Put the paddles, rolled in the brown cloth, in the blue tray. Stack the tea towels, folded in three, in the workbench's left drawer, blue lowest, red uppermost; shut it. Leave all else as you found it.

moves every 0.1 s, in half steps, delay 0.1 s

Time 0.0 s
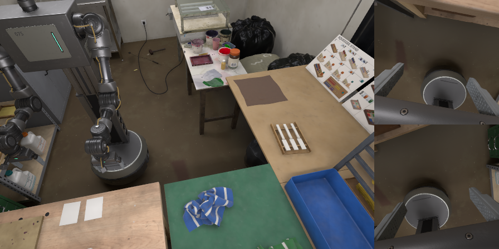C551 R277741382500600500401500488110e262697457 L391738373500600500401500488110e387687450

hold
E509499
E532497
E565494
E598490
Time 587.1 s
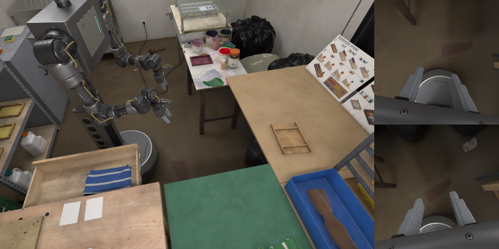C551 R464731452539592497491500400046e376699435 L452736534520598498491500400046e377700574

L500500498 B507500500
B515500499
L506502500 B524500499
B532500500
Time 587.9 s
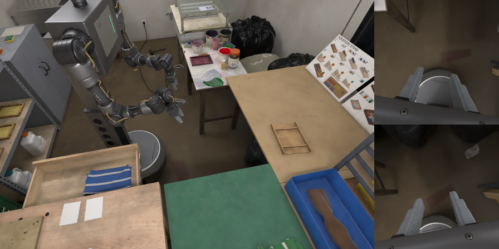C551 R487731451539592497491500400046e396699434 L475736533520598499491500400046e397700574

B563500500
B567500500
R504502500 B568500500
B571500499
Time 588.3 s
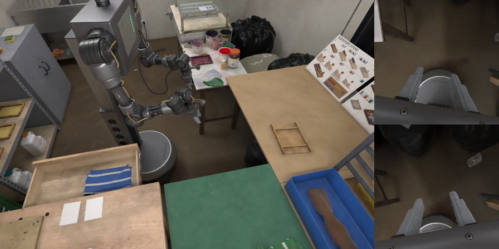C551 R519731450539592497491500400046e430699432 L507736531520598498491500400046e431700572

B571500499
B570500499
B568500500
B563500500
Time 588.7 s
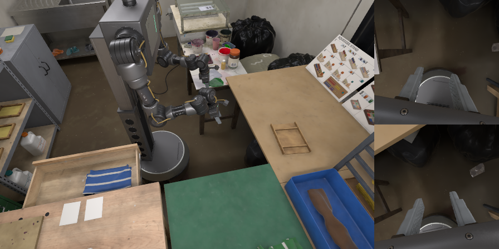C551 R549732448539592497491500400046e460699430 L537737529520598498491500400046e462700570

B561500500
B555500499
B550500499
B543500500
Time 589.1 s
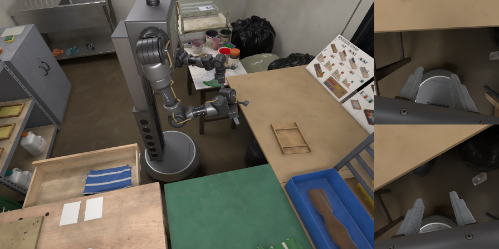C551 R571732446539592497491500400046e479699429 L559736528520598498490500400046e481700569

B535500500
B527500500
B519500500
B511500500
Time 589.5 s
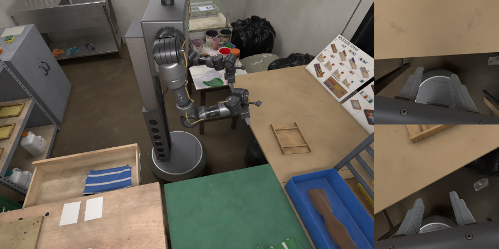C551 R586732445539592497491500400046e497699428 L575737527520598498490500400046e499700568

B504500499
B502500494
B504500487
B507500480
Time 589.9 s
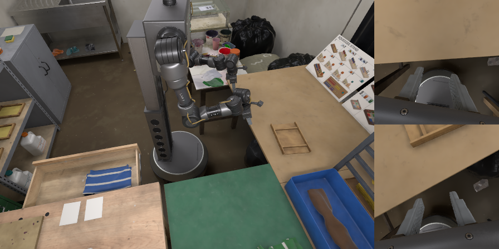C551 R587731444539592496490500401046e498699428 L576736526520598498489500401046e501700568

R504502498500502500500 B510500473
B512500466
L502500498 B515499459
R498500498 B518499453
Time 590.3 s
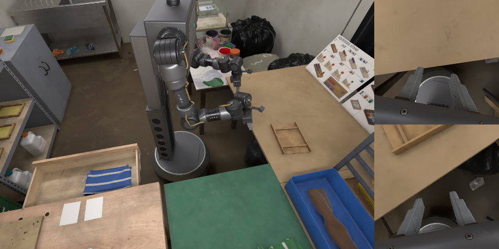C551 R586732433538592492480500402046e497699425 L583737515520598496481500402046e510700564

R498500498 B520499448
B522499443
B524499437
B525498433
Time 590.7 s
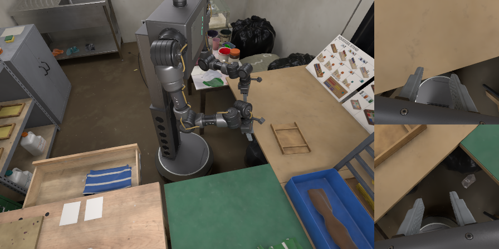C551 R582731410536592485462500408046e492699418 L594736491519598493462500407046e534700552

R499500498 L499500498 B527498428
B528498428
B529498424
B530498420
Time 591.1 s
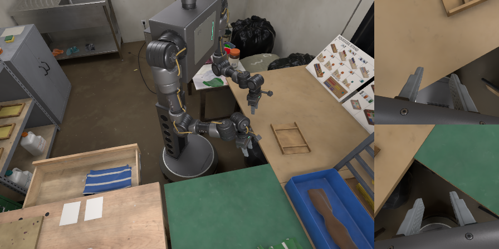C551 R572731387533592478444500417046e487699414 L600736464517598489445500417046e551700538

R499500498 B531497419
B532497417
L497500497500502500500 B531497418
B531497419
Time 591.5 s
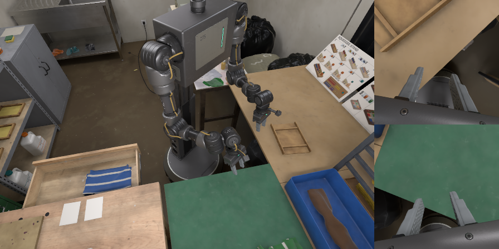C551 R551732358525592470423500436046e476699408 L600737424513598485423500436046e575700506

L499498501 B532497418
B531497421
B530497421
B529497425
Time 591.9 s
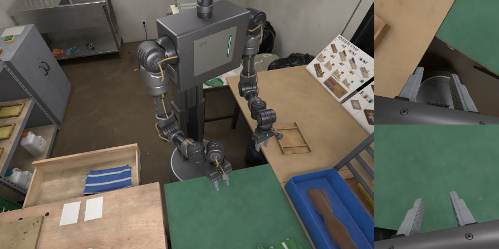C551 R530731340518592465411500454046e469699406 L592736395509598482411500455046e585700484

B528497427
B527498430
B525498435
B524498438
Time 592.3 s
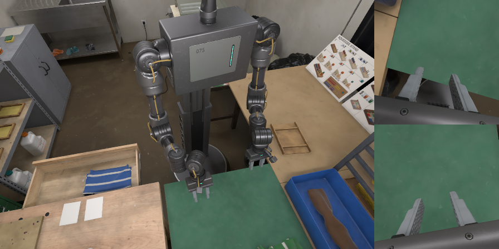C551 R505731328510592462403500475046e460699405 L578736367505598481403500475046e590700455

B522498443
B519498449
B517498455
R502498502 B515499460
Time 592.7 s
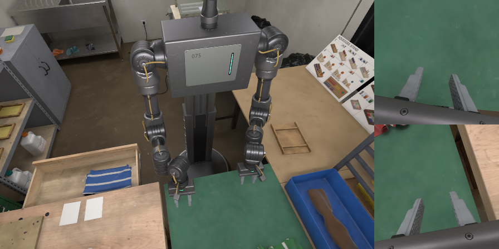C551 R483732322503592461400500493046e451699406 L562736347502598480400500494046e590700428

B512499467
L502500502 B510499472
L502500502500498500500 B508499478
B505499486
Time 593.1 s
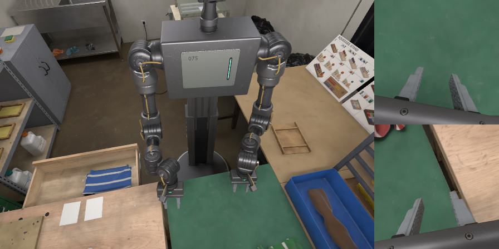C551 R473732320500592461400500502046e448699407 L553736339500598480400500501046e588700417

R502498502 L502498502
R504498502
hold
hold
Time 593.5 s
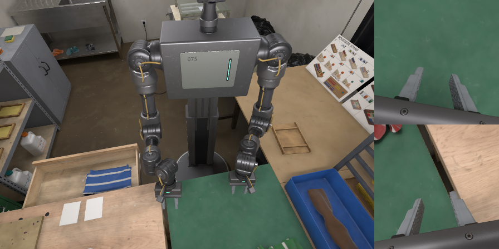C551 R472731320499592461400500502046e448699407 L553736338500598480400500502046e588700416

hold
hold
hold
hold
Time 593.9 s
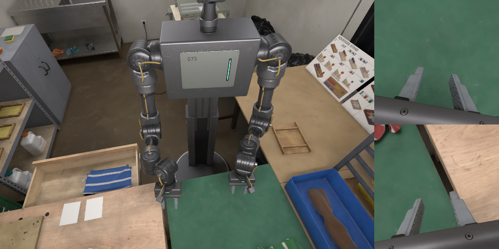C551 R472731320499592461400500503046e448699407 L552736338500598480400500502046e588700416

L504504474494492498497 B500500500
L507508446488484498500
L507510434486482496500
L507510436484482496500
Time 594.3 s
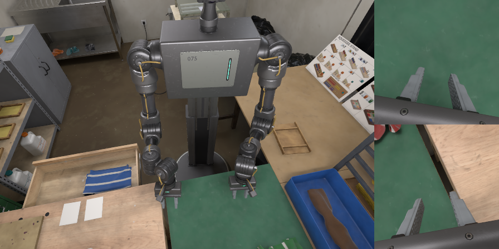C551 R472731320499592461400500503046e448699407 L553738329504596474400502493043e590699409

L507510438484482498500
L507508438484482498500
L507508438486484498500
L507508438486484496496
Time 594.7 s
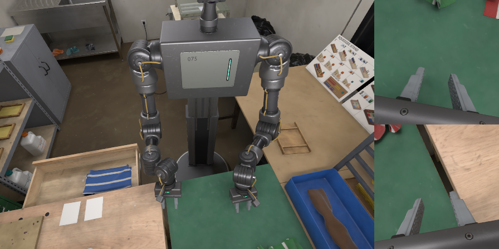C551 R472731320499592461400500503046e448699407 L555740317510593465402503481043e593696401

L507508438484482496500
L507508438484482498500
L509508438486482498500
L507508440486482496500
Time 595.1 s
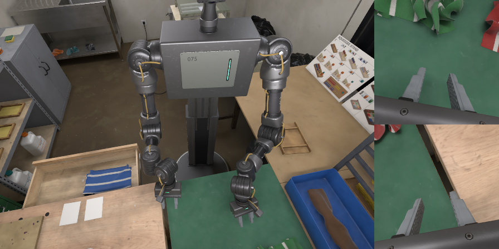C551 R472731320499592461400500503046e448699407 L557742301519588456406503466039e592691388

L505508440484482496500
L507508440484482496497
L507508438486482498500
L507508444486484498500
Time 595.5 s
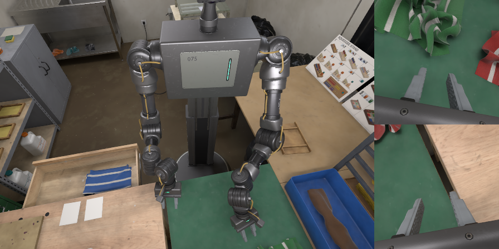C551 R472731320499592461400500503046e448699407 L559744288528582450412501453036e585686378

L503504466
hold
L500498502500500500500
hold
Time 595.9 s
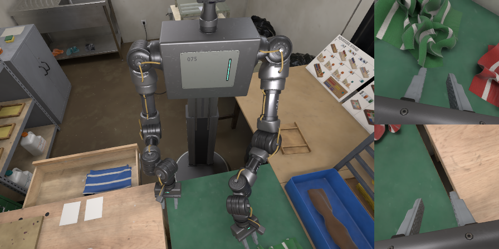C551 R472731320499592461400500503046e448699407 L559745284531580448414500449036e581685375

L502502498500498500500
L508514480500494500500
L515524464502490502503
L517528460504488502500
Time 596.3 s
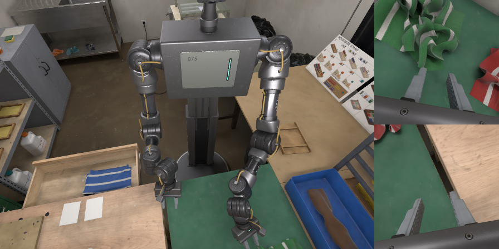C551 R472731320499592461400500503046e448699407 L561747280533580450416500446036e577682372

L517528464504488502500
L510520480502492502500
L502512494
L500508502
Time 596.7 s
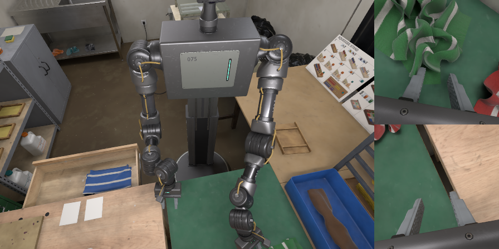C551 R472731320499592461400500503046e448699407 L563752274535581453420500441039e569676366

L502506502500500500493
L502506504
L504506504502500500487
L504506504
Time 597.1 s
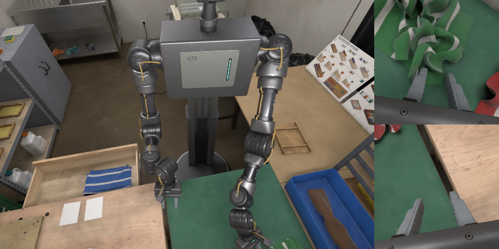C551 R472731320499592461400500503046e448699407 L564752275535581453420501440027e569676366

L504506502500502502492
L506506504
L506506504500500500492
L508506506
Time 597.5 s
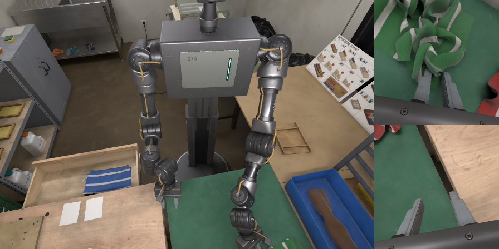C551 R472731320499592461400500503046e448699407 L565752276535581453419500441013e571678367

L508506506500500502493
L510506506502500502494
L508506506502500500495
hold
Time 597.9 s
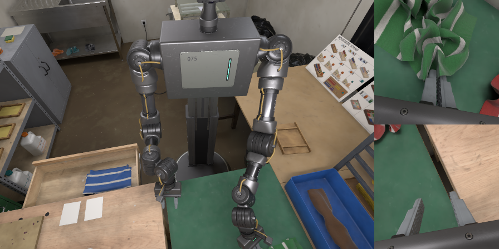C551 R472731320499592461400500503046e448699407 L566752277534581453419500441003e573679369

L506506502500500500500
L504506502
hold
hold
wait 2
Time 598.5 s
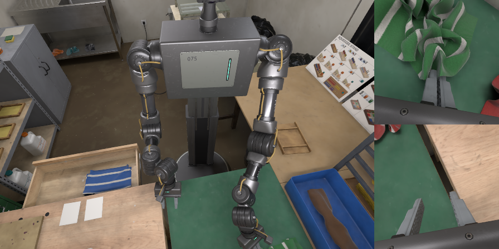C551 R472731320499592461400500503046e448699407 L566752277534581453419500441002e574680369

R494498502502506500500 L496500514502506500500
R490494504504510498500 L486494528502510500500
R490492506504512498500 L479488534502512500500
R488492508504512498503 L479484534502514500500
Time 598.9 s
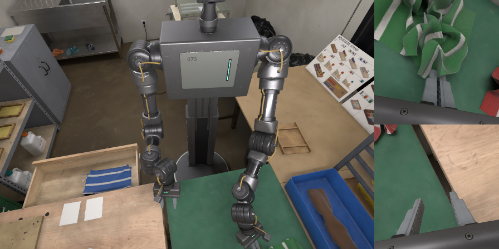C551 R470731321498593463400501508046e450700408 L564751281532582452416500445002e577682372

R486494506504512500500 L477484534502514502500
R486494504504512500504 L475486534502512502500
R486494504504512498500 L475492538
R486494506504512498500 L473498546
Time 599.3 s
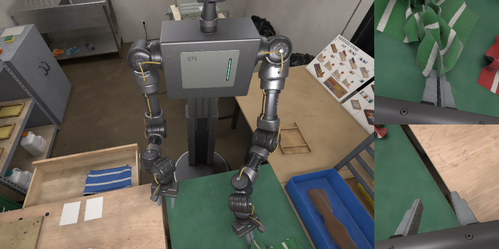C551 R467729322496594466401502517050e454700408 L559748288526583450412500453002e583687379

R488494506504512498500 L469500551
R486494506504512500503 L471502554
R486494506504512500500 L471502552e518506510
R488494506504512498500 L471500550e516502506
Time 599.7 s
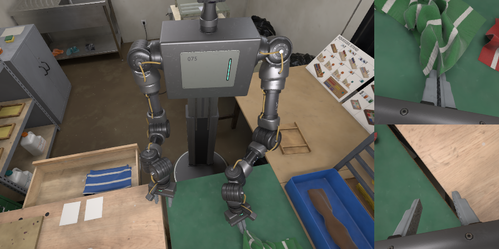C551 R464728323494595469403502526053e458700409 L553748299526583450412500453002e585690383

R488494506504512498500 L471500550
R488494506504512498503 L471500552
R488494506504512498500 L471500552
R486492506504512500500 L469500549500502500500
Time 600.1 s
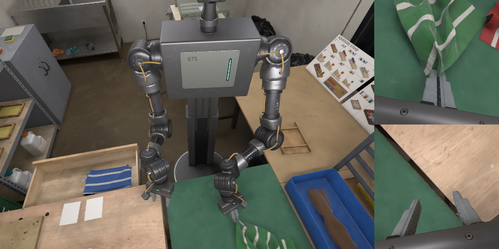C551 R461727325493596473407503536056e461699408 L545748312526583450412500453002e588690384

R486492506504512500500 L463502543502504500500
R488494506506512498500 L457502535504504500500
R488494506504512498500 L451502531504504500500
R486494506504512498504 L452502529504506502500
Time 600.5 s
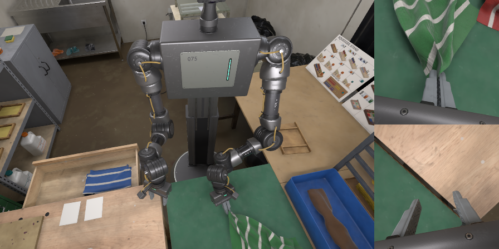C551 R459725326491597477410502544056e462699407 L536748320525583451410500456002e585690383

R486494506504512498500 L453502529504506502500
R488494506504512500505 L453502531504506502500
R488494506504512500500 L455502531504506502500
R488494506504512498500 L453504531504506502500
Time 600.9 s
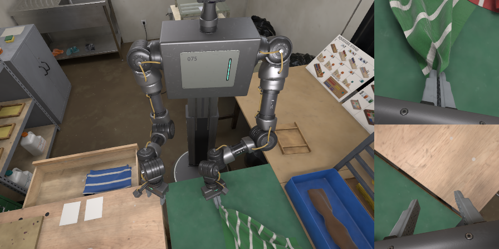C551 R456724327490598481415502552061e463699406 L526749327521585452408500460002e579690384

R488494506504512498500 L453504529504506502500
R488494506506512498503 L451502531504506502500
R486494506506512498500 L453502531504506502500
R488494506504512500500 L453502531504506502500
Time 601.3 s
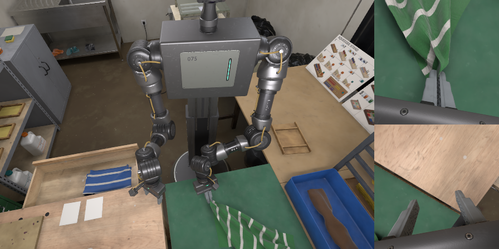C551 R453723328491599486420501560064e464698405 L516750333518587454407500464002e573690386

R488492506504512500500e486502498 L453502531504506500500
R488494504504510498500e472504500 L457500529502506500500
R492496504502506498500e476504502 L472500518502504502500
Re490502502
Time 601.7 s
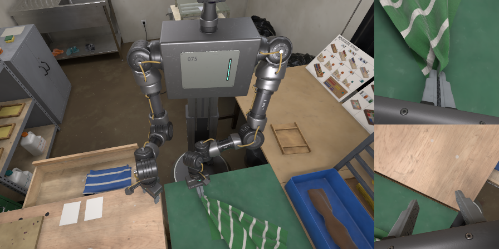C551 R451721329491599489424500565064e461698404 L508750339516588455406500467002e568690387

L500500500
R502500500
hold
hold
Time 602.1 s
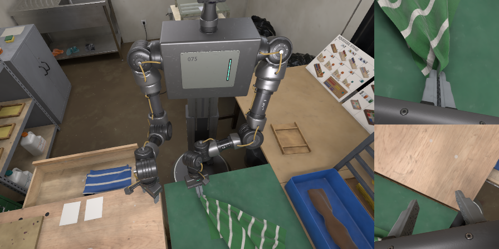C551 R451721329491599489424500565064e460699405 L508750339515588455405500467002e567691388

hold
hold
hold
hold
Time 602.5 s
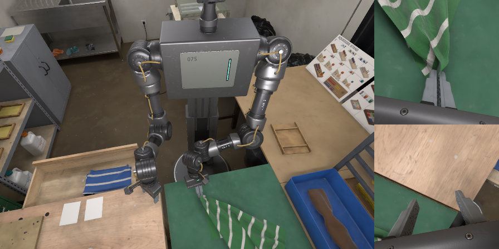C551 R451721329491599489424500565064e460699405 L507750339516588455405500467002e567691388

hold
R526508484496486504497 L516498506502506500500
R553514467490472506495 L534496513506514500500
R565516461488468506500 L544498515508516502500
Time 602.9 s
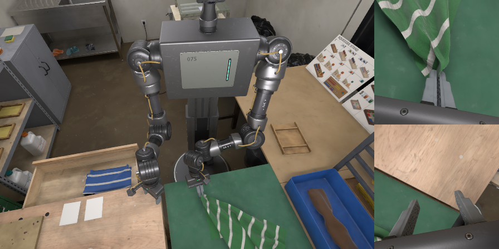C551 R454723327490598486420500560059e459699405 L510750340514588456405500470002e569691388

R565516461488468506496 L544498513508516502500
R563518461488466506500 L540496513508516500500
R561518461488466506497 L538496515508516500500
R561516461488466504500 L538498515508516502500
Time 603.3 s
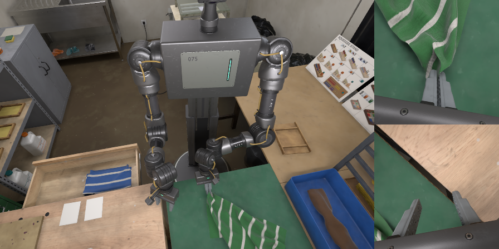C551 R468726318490596475408500539052e455698402 L519749343508591460402501482002e582694391

R565516461488466504500 L540498515508516502500
R573520465490472502500 L540496515506514500500
R577526467494476500500 L538496513506514500500
R577530467496478500500 L524498506
